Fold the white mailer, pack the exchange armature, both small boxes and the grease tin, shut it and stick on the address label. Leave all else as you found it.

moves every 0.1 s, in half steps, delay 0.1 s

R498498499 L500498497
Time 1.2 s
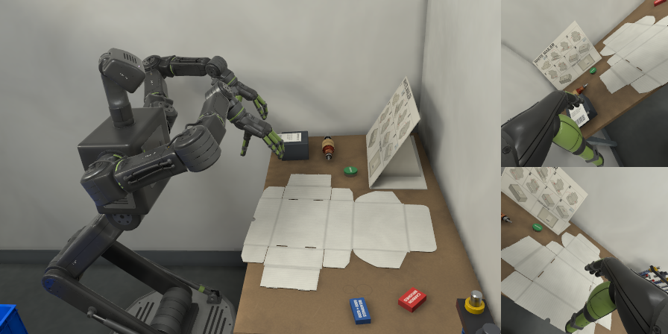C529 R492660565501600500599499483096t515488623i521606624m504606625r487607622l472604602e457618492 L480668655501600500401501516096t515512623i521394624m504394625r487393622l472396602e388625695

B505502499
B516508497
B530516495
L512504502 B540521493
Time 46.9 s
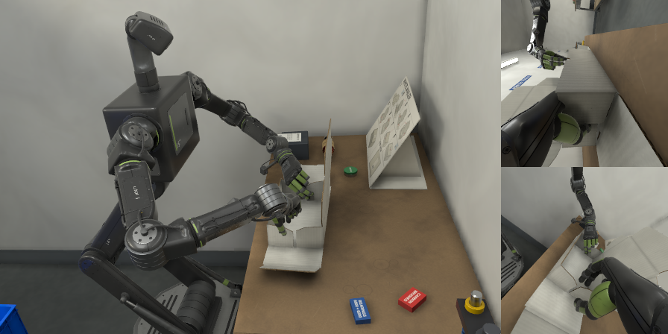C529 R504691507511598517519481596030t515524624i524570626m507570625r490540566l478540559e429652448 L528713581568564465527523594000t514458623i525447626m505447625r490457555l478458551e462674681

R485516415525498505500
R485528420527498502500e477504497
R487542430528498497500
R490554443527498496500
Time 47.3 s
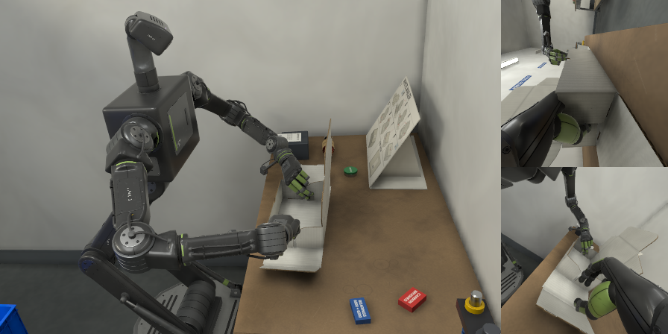C529 R501695490508593536518463591030t515524624i524570626m507569625r490540566l479539559e423652446 L528713580568564465527523594000t514458623i525447626m505447625r490457555l478458551e462674681

R493568461524500496500
R498572475521500497500
R499546489
R500516497503500500500
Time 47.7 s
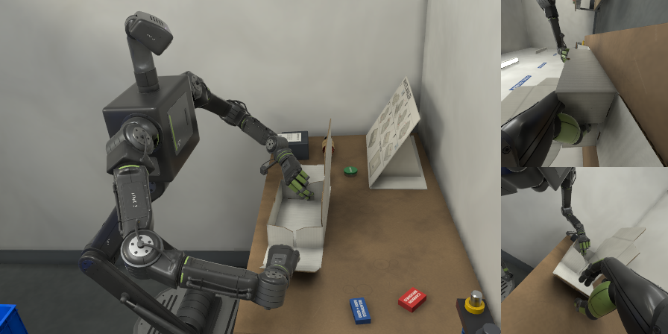C529 R500709482511585552517447583030t515524624i524570626m507569625r490540566l479539559e424660450 L528713580568564465527523594000t514458623i525447626m505447625r490457555l478458551e462673681

R502500501
hold
hold
hold
hold
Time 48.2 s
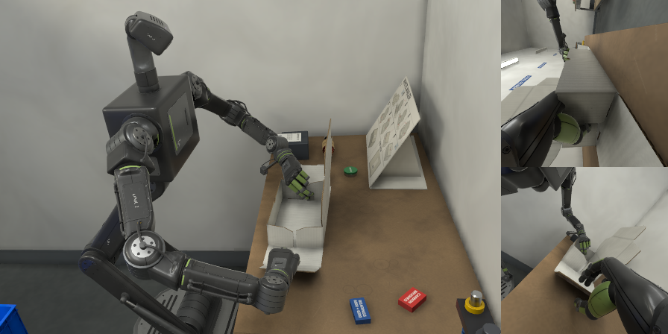C529 R500709482511585552517447583030t515524624i524570626m507569625r490540566l479539559e425661451 L528713580568564465527523594000t514458623i525447626m505447625r490457555l478458551e462673681

R502500501
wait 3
R503500513497500500500t500504500i500494500m500495500
R507502524496500502500
R506498528493500502500t500504500i500493499m500495500
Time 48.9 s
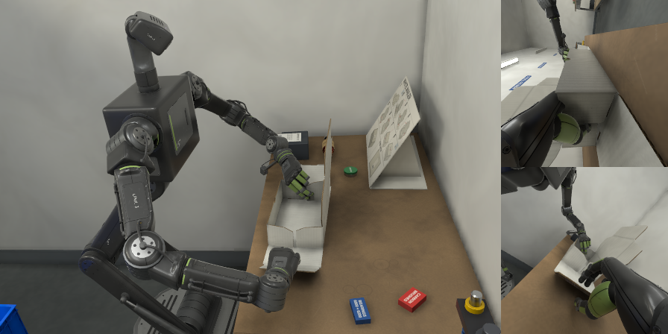C529 R500710484511585551517448584026t515526624i524567626m507567625r490540566l479539559e425662451 L528713580568564465527523594000t514458623i525447626m505447625r490457555l478458551e462673681

R507492526492500501500t500503500i500493499m500495500
R505488522492500501500t500503500i500494500m500495500
R505486519492500501500t500503500m500495500
R504488514493500502500t500504500i500495500m500495500
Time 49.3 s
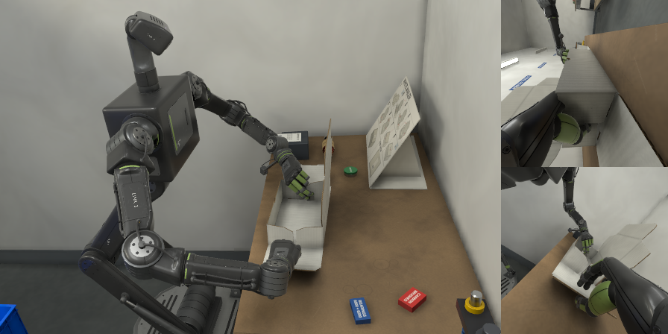C529 R501708489510588546517453587015t515530624i524559625m507561625r490540566l479539559e424661451 L528713580568564465527523594000t514458623i525447626m505447625r490457555l478458551e462673681

R502492510495500503500t500499500i500494500m500495500
R502494507i500494500m500495500
R502496504i500495500m500494500
R502496504498500499500t500503499i499499499m499499499
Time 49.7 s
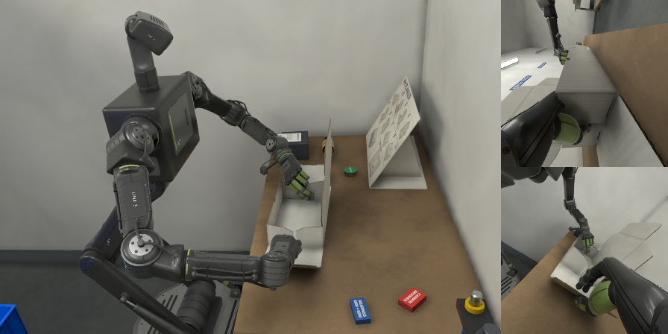C529 R502707490508590543518456588009t515529624i524552626m507554626r490540566l479539559e424659450 L528713580568564465527523594000t514458623i525447626m505447625r490457555l478458551e462673681

R501494506496500499500t501510498i499496498m499498498r500500499l500500499
R501490506494500501500t501516496i498495497m499496497r500500497l500500497
R502486507493500502500t502517495i498493497m500493497l501500497
R504472517486500504500m500495498r500500497l501501497e506476489
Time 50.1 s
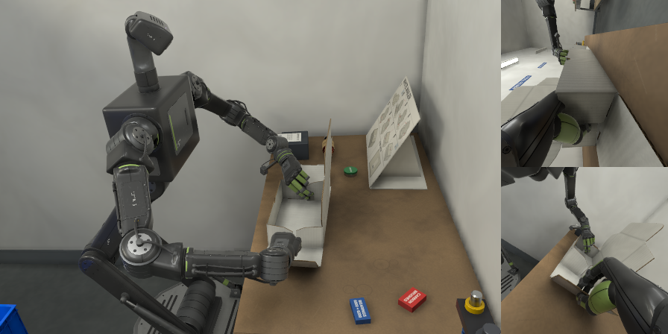C529 R502705491509591540518459589000t515536623i523550625m506551623r490540564l479539558e424659449 L528713580568564465527523594000t514458623i525447626m505447625r490457555l478458551e462673681

R506456528478500505500i498491497r500500497l501501497
R510448539475500505500m499495498
R510448547472500506500t501513496r500500497l500500498
R513450557472500506500t501514496r500500497l500500498
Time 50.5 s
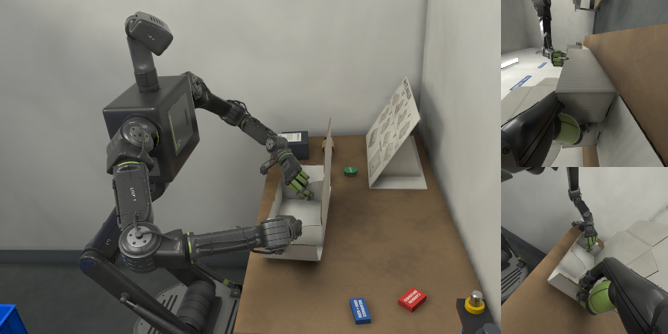C529 R503697497505597525519475595000t515536623i523549625m506550624r491540561l479540554e426653447 L528713581568564465527523594000t514458623i525447626m505447625r490457555l478458551e462674681

R515454564475500505500
R515464570475500505500i497491496m500495497r499501498l500501498
R516472572478500505500
R516480572482500503500e564492526
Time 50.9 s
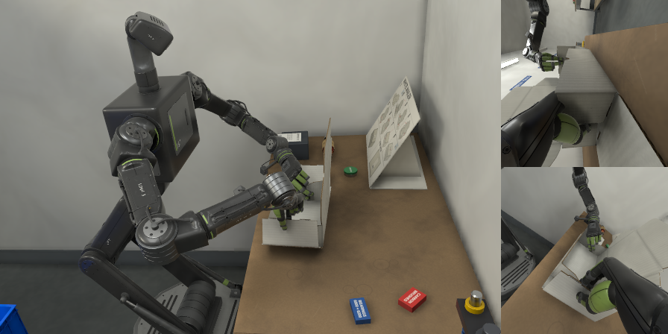C529 R506688510502600505520495598000t515537624i523550625m506550624r490541558l479540552e436650450 L528713580568564465527523594000t514458623i525447626m505447625r490457555l478458551e462674681

R514488568487500503500m500494497r500501499l500501499e557496529
R510494544493500502500e536498519
hold
Rr500501499
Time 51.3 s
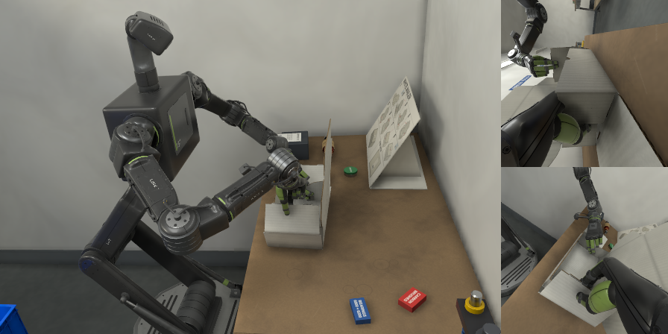C529 R508686521500600496520504598000t515536624i523550625m507550624r490542557l478542551e447649455 L528713580568564465527522594000t514458623i525447626m505447625r490457555l478458551e462674681

hold
R500504500t501513496i498491496r500501499
Rt501507498i500499500m499497498r499500500
Rt500492502i502514503m500511502r500495512l501497504
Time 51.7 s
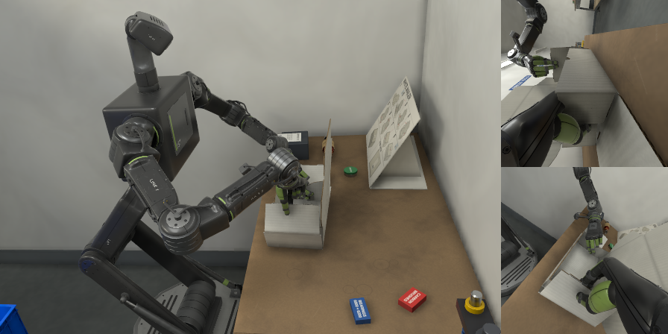C529 R508686521500600496520504598000t515536624i523550625m507550624r490542556l478542551e447649455 L528713580568564465527522594000t514458623i525447626m505447625r490457555l478458551e461674681

Rt500472503i503537503m500533504r499502543l504493524
Rt499461501i499547499m499548502r497540563l500510549
Rt500467499i498533498m497538500r496561550l494549551
Rt501480497i496520496r499556521l489566527
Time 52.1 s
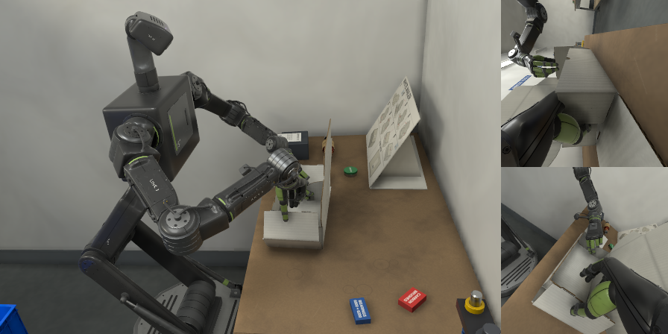C529 R508686521500600497520503598072t515504626i524593628m506590629r488559614l479540591e447649455 L528713580568564465527522594000t514458623i525447626m505447625r490457555l478458551e461674681

Rt501487496i497509497m498511497l494548502
Rt500489496r501512498l499519495
Rt499494498r500508499l501508496
Rt499500501i500501500
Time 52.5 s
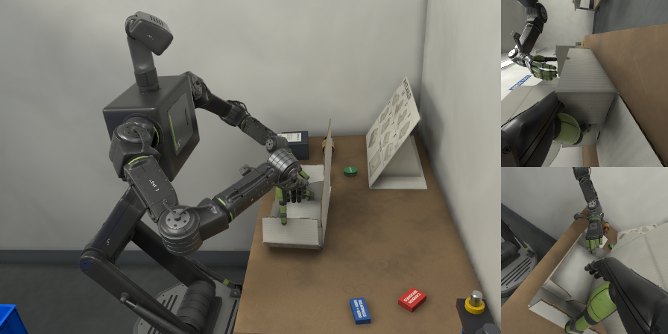C529 R508686521500600497520503598096t516487622i521605624m504605626r488601622l472598605e447649455 L528713580568564465527522594000t514458623i525447626m505447625r490457555l478458551e461674681

Rl499504498
Rt500504501
hold
R500498497t501503501i500496501m500495500r500495500l500497502
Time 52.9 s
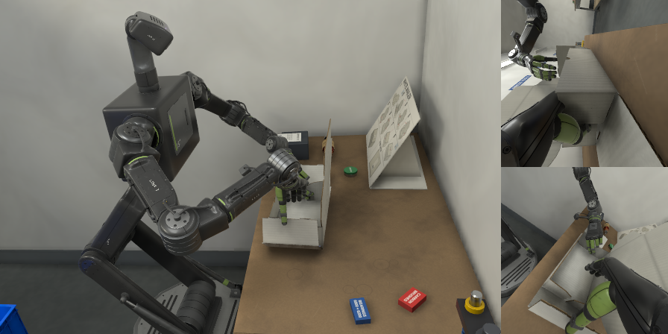C529 R508686521500600497520503598096t515486622i521606624m504606625r488607622l472604602e447649455 L528713580568564465527522594000t514458623i525447626m505447625r490457555l478458551e461674681

R499482463503500500500i500488501m500487500r500488500l501491504
R497466425506500499500i500486501m500487500r500489500l501491504
R491468404508500499500i500488500m500487500r500489500l500493503
R483476401510500498500t499507502i500500501m500499500r500494500l500496502
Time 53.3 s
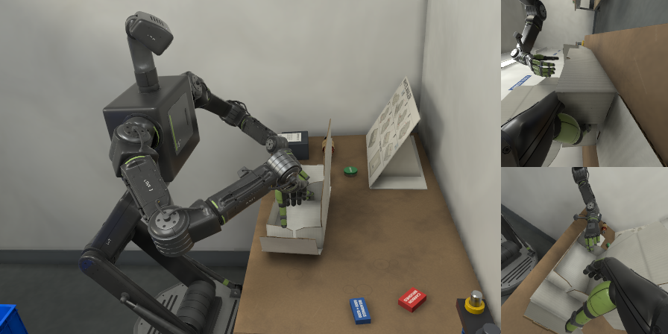C529 R507682513500600499520501598091t516489623i521594626m504595625r488596622l472596606e443647452 L528713581568564465527522594000t514458623i525447626m505447625r490457555l478458551e461674681

R481490404511500499500t500522503i500495501m500497500r500495500l500496502
R481504404513500497500t500510500i500497499m500496500r500496500l500495502
R482522408515500497500t500507499i500495499
R483540414515500497500t500502498
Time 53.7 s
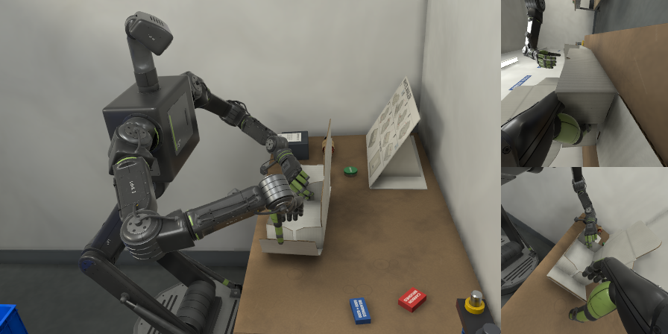C529 R503681489503600509520490598068t515504625i521587626m504588625r488588622l472590609e430644446 L528713580568564465527522594000t514458623i525447626m505447625r490457555l478458551e461674681

R486560435521500497500t500512500i500492500m500495500e473508496
R493572458524500496500t500502500i500499500m500499500e489524504
R501570498525500495500m500501500e501538511
R508562538529500493500i500504500e507544516 L496516499
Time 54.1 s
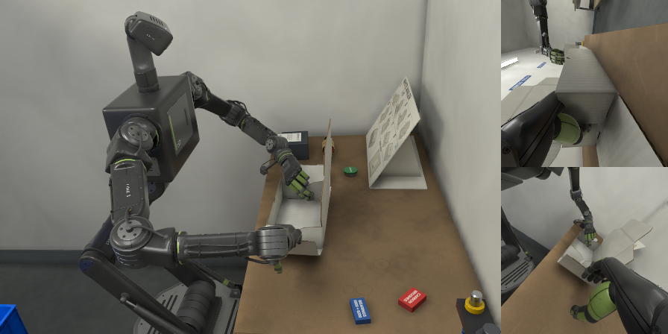C529 R501694477505596526519474595059t515510625i521583625m504584625r488587622l472589609e424647445 L528713580568564465527522594000t514458623i525447626m505447625r490457555l478458551e462674681

R515544561532500493500
R515526570531500494500
R517510568531500494500
R515500564531500494500
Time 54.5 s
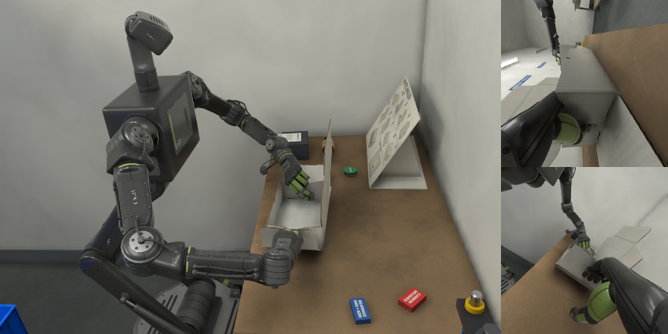C529 R503702491510587548517451586064t515507625i521586625m504586625r488587622l472589609e426657449 L528713580568564465527522594000t514458623i525447626m505447625r490457555l478458551e461673681

R513498563531500494500
R513498557529500493500
R511500553529500493500
R512502549526500493500
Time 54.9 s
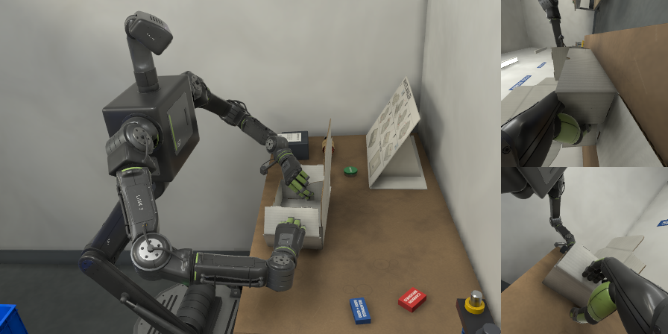C529 R506701504514573567514432572064t515507625i521586625m504586625r488587622l472589609e428665454 L528713580568564465527522594000t514458623i525447626m505447625r490457555l478458551e462673681

R512502546518500497500
R510500544508500499500
R510498544
R510496544500500500500
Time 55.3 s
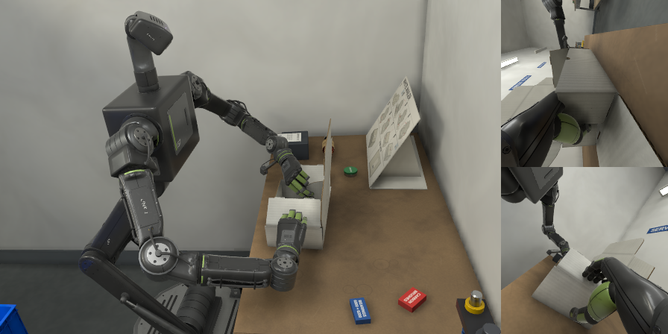C529 R508701514515564575512423563064t515507625i521586625m504586625r488587622l472589609e429672459 L528713580568564465527522594000t514458623i525447626m505447625r490457555l478458551e461673681

R509498543
R507500542m500501501
R507500529
hold
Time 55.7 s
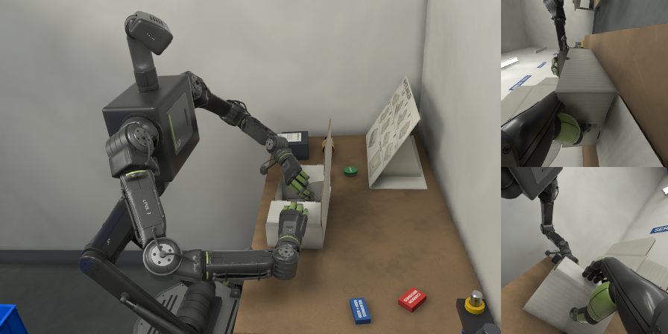C529 R510701522515564575512423563065t515507625i521586625m504587625r488587622l472589609e431674462 L528713580568564465527522594000t514458623i525447626m505447625r490457555l478458551e461673681

hold
hold
R502508507485500503500t500504500i500495500r500495500l500496500
R503514513469500506500
R503514513462500508500t500504500i500501500r500495500l500496500
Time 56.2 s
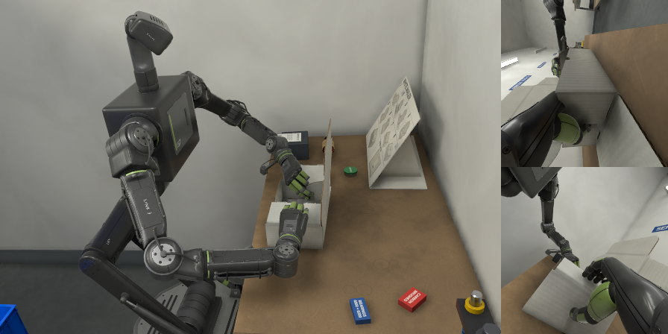C529 R510702523515567572513426566064t515508625i521586625m504587626r488586622l472587610e431674461 L528713580568564465527522594000t514458623i525447626m505447625r490457555l478458551e461673681

R502516510462500508500t500504500r500495500l500496500
R502518507462500508500t500504500r500495500l500496500
R502520507464500509500t500504500r500501500l500496500
R502520507464500506500t500504500r500501500l500496500
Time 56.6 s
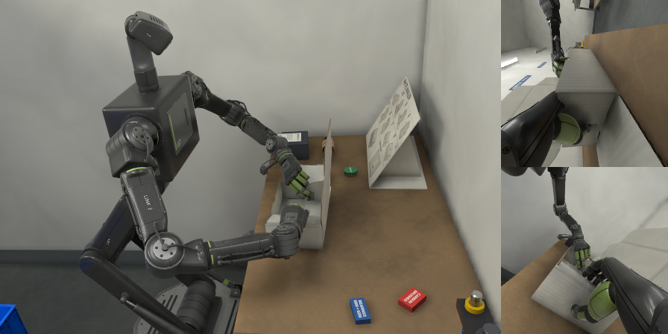C529 R510706524511585551516448584059t515513625i521587625m504587626r488581622l472581610e434668458 L528713581568564465527522594000t514458623i525447626m505447625r490457555l478458551e461673681

R502520504462500502500t500504500r500501500l500496500
R502520504465502495500t500504500l500496500
R503520503469502487500t499503500l500496500e505478488
R503516500474502478500t499503500l500496500
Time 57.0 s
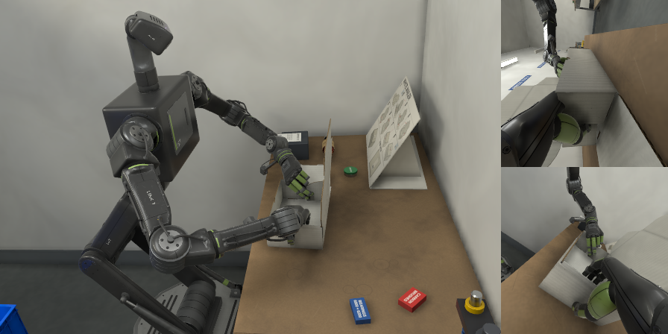C529 R510710524510596526517472594054t516518625i521587625m504587626r488583622l472576609e438663457 L528713581568564465527522594000t514458623i525447626m505447625r490457555l478458551e461674681

R503512497482502472500t500503500l500496500
R502510494489502470500t500504500l501495500
R502508494493500471500i500499500l501495500
R502506494495500481500t500504500l500498500
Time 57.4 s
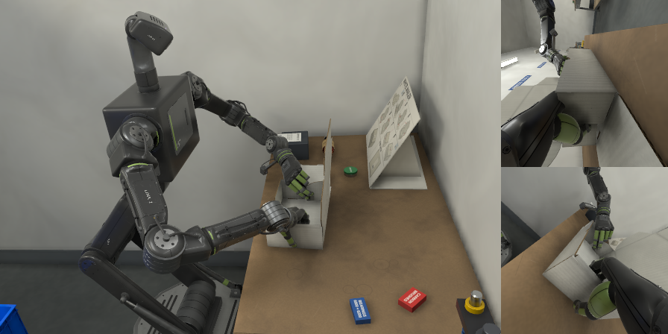C529 R511713523529595512515483597051t515521625i521588625m504587626r488582622l472571610e434661454 L528713581568564465527522594000t514458623i525447626m505447625r490457555l478458551e461674681

R501506496498500490500i500499500l500501500
R502504494t500504500
R502502494t500504500
R499502494i500499500
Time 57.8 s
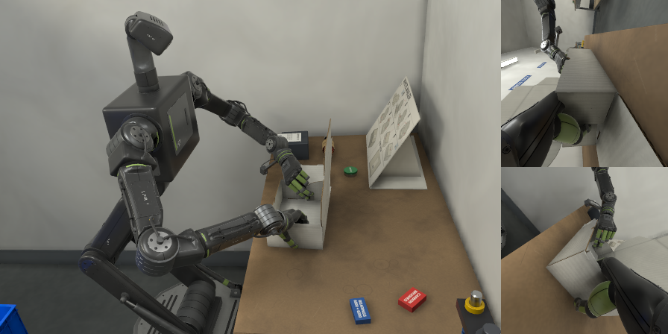C529 R512714522539592510513484598047t515525625i521589625m504587626r488582622l472572610e431661453 L528713581568564465527522594000t514458623i525447626m505447625r490457555l478458551e461674681

R499502494t500504499
Rt500504499l500500499
Rt500503500
hold
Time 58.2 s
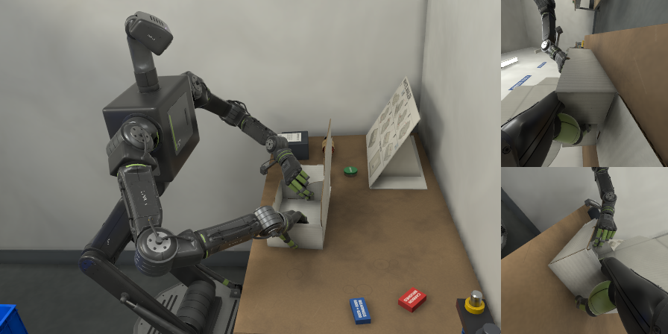C529 R512715521538592510513484598042t515531624i521589625m504587626r488582622l472573609e431661453 L528713581568564465527522594000t514458623i525447626m505447625r490457555l478458551e461674681

hold
Rt500502500
hold
Rl500499501
Rt500502500
Rl500499500
Rt499502500
R504500498t499502500l500500499
R505502497t500501499i500498500m500499499l500510500
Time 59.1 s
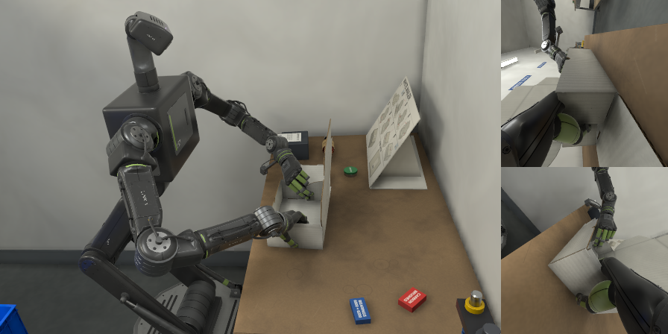C529 R512715521538592510513484598039t515534625i521589625m504587626r488582622l472574609e431661453 L528713581568564465527522594000t514458623i525447626m505447625r490457555l478458551e461674681

R504500495t502516493i500488500m500494499r500497500
R501500496t504530485i500480499m500490498r500495499
R499500494t505535480i499475497m500488498r500495499
R500500497t504530483r500501500l500499500
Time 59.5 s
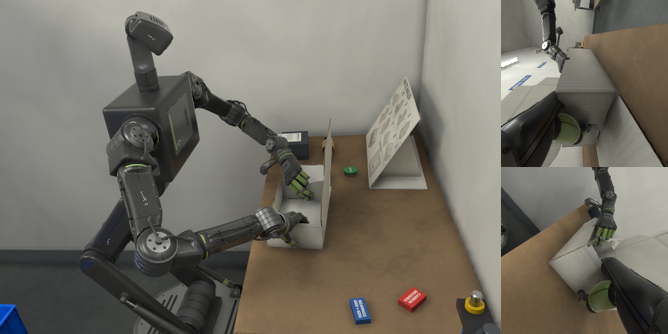C529 R512715519538592510513484598025t516542621i521583625m504582624r488579621l472583609e431661453 L528713581568564465527522594000t514458623i525447626m505447625r490457555l478458551e461674681

R498500499t504530483i499480496m500491498r500496500l500497500
R500498497i499481497m500492499r500495500
Rt504530483m500492499l500497500
R500500497t504530483i499482496m500492498r500495499l500497500
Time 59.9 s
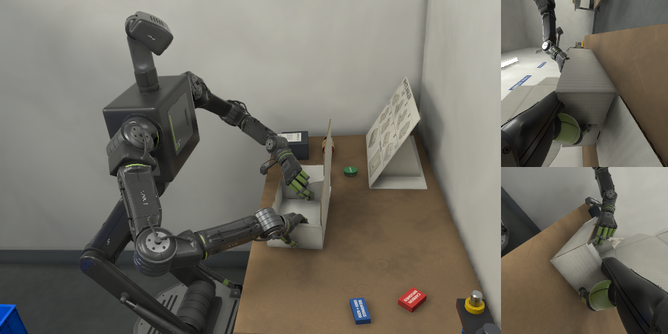C529 R512715519537592509514485598015t516546621i521577625m504576624r488575621l472581609e430661452 L528713581568564465527522594000t514458623i525447626m505447625r490457555l478458551e461674681

Ri500482496m500492498r500495499l500497500
R500502497t505530482m500491498l500497500
R500504497t505530482i500482496l500497500
hold
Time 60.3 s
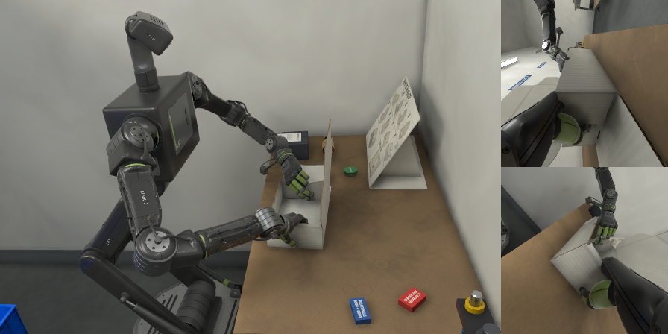C529 R512715518537592508514486598013t516547621i521575625m504574624r488574621l473577609e430660452 L528713581568564465527522594000t514458623i525447626m505447625r490457555l478458551e461674681

R500506497
hold
hold
R500512500
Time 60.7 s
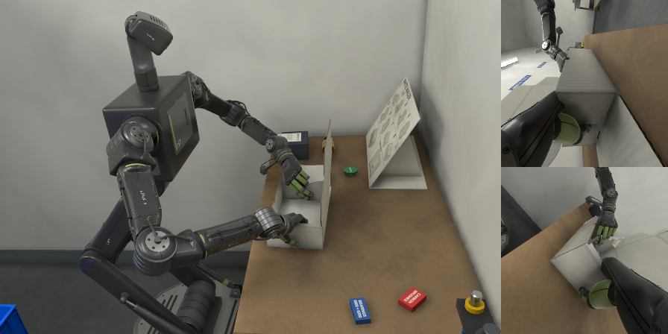C529 R512715518537592508515486598012t516547621i522575625m504574624r488573621l473576609e430660452 L528713581568564465526522594000t514458623i525447626m505447625r490457555l478458551e461674681

R502516504
R502522504
R500526503m500494498r500499500
R500530503t505531480
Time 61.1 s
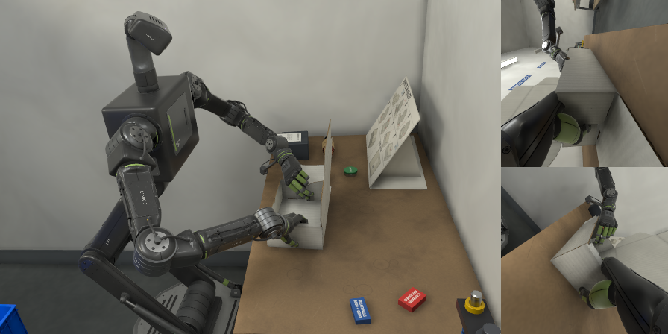C529 R512716518537592508515486598011t516547621i522573625m504573624r488572621l473576609e431661452 L528713581568564466527522594000t514458623i525447626m505447625r490457555l478458551e462674681

R500534503
R500536503 L495518496
R500538503
Rr500501500
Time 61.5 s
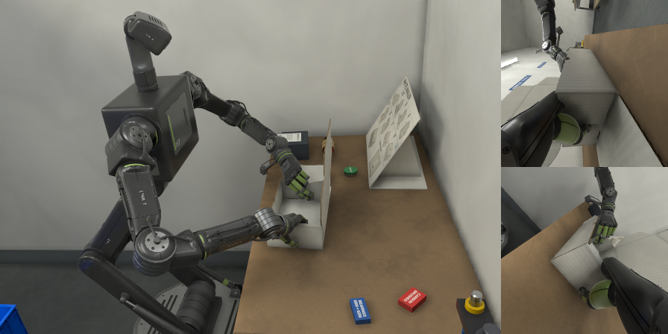C529 R512716518537592508516485598009t515547621i522571625m504571624r488572621l473576609e431661452 L528713581568564465527522594000t514458623i525447626m505447625r490457555l478458551e462674681

hold
hold
Rr500498500
R500534503
R500524500
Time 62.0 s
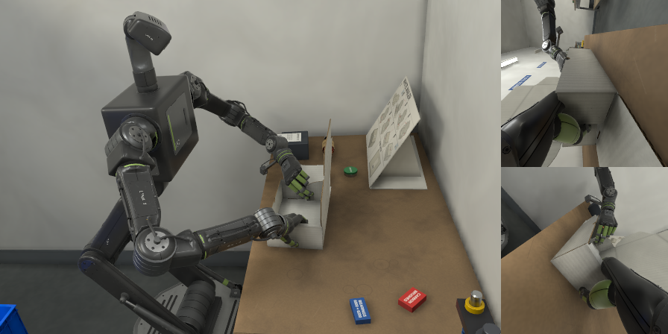C529 R512716518537593508516486598008t515548621i522571625m504571624r488572621l473576609e431661453 L528713581568564466526522594000t514458623i525447626m505447625r490457555l478458551e462674681

R500514500r500503500
R500506500
R500500500
R502498501r500495499
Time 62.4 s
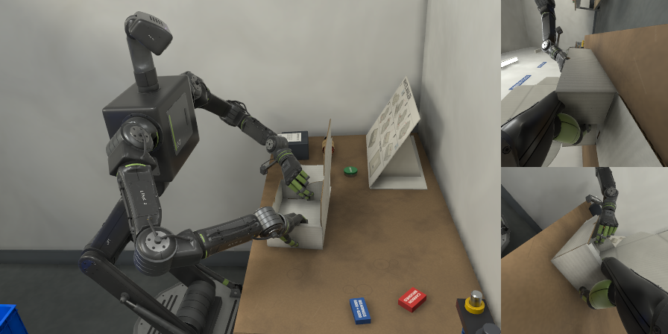C529 R512716518537593507515487598008t515548621i522571625m504571624r488574621l473576609e431660452 L528713581568564465526522594000t514458623i525447626m505447625r490457555l478458551e462674681

R502496501
L495516496
Ri499486496r500504501
hold
Rr500502501
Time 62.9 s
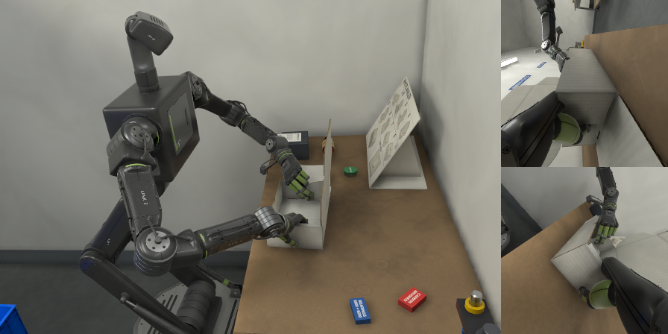C529 R512715518537593507515487598008t516548621i522571625m504571624r488572621l473576609e431660452 L528713581568564465526522594000t514458623i525447626m505447625r490457555l478458551e461674681

Rr500496499
hold
R500496500504498498500r500499500
R500496500498500499500r500503501
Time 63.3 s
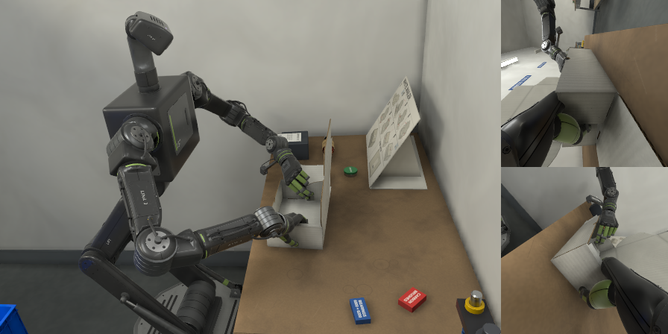C529 R512715518537593507515487598008t516548621i521571625m504571624r488571621l473576609e430660452 L528713581568564465527522594000t514458623i525447626m505447625r490457555l478458551e461674681

R500496503494500501500t505532480i499484495m501494498r500496500l500497500
R499498504493500499500
R501498506496502499500t504527484i499485496
Rt504528483i499485496m500494498r500499500
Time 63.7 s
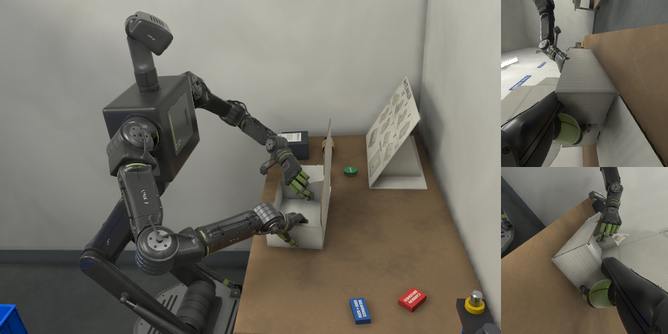C529 R512715517536593500517493598004t516551620i521570624m505571623r487571621l473573609e432660452 L528713580568564465527522594000t514458623i525447626m505447625r490457555l478458551e461674681

Rt504529482i499485496m500493499r501500500 L496516499
Rt504531480i499483495m500492498r500495499l500498500
hold
Rt504532480m500491497l500498500
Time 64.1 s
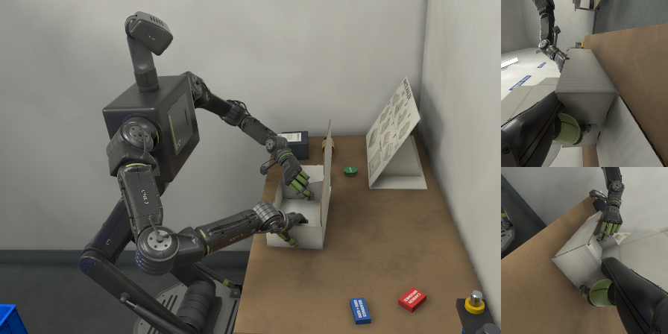C529 R512715517536593500518494598003t515551621i521569624m505570624r488570622l473572609e432659452 L528713580568564465527522594000t514458623i525447626m505447625r490457555l478458551e462674681

Rr501495499l500498500
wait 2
R502506501t503527484i499487496m500494498l500501500
R500514497t502521489i500491498m500495499r500496499
R500520497t502517491i500493498m500496499r500497499
R500528497t501515493i500494499m500497499l500499500
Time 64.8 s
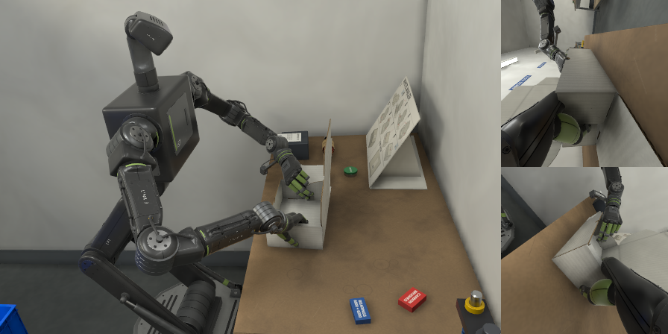C529 R512715517536593500517493598003t515551622i521570624m504570624r488570622l473571609e432660452 L528713581568564465527522594000t514458623i525447626m505447625r490457555l478458551e462674681

R500534497t502513494i499495499m500499500
R500538497t502511495i499496499r500498500
R500542497497498500500t502511495e500506503
R500544497t502510496i500497500m500499500
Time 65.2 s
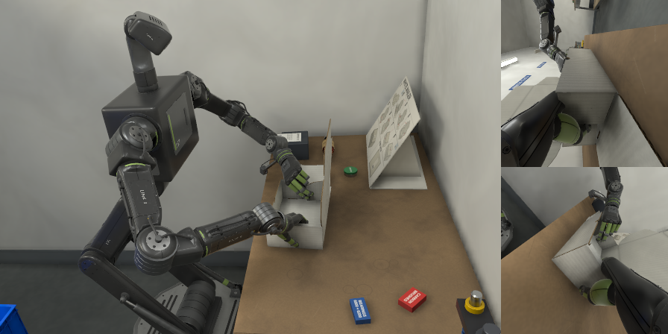C529 R512716517537593501518492598005t515551622i521570624m504571624r488570621l473571609e431660452 L528713581568564466526522594000t514458623i525447626m505447625r490457555l478458551e462674681

R498544496 L495518496
R498542496t502510496i500498500
hold
Rt502510496
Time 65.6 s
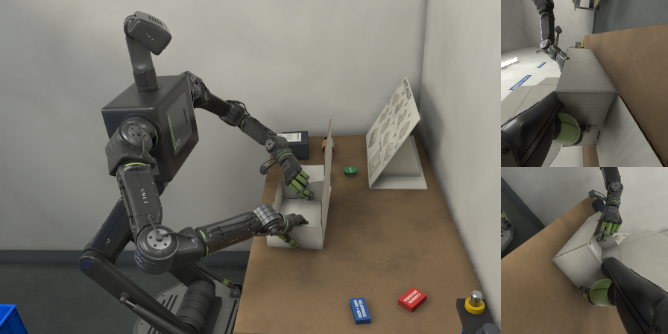C529 R512716518536593501517492598006t515549623i521570625m504570624r488570622l473571609e432659452 L528713581568564466526522594000t514458623i525447626m505447625r490457555l478458551e462674681

hold
hold
hold
hold
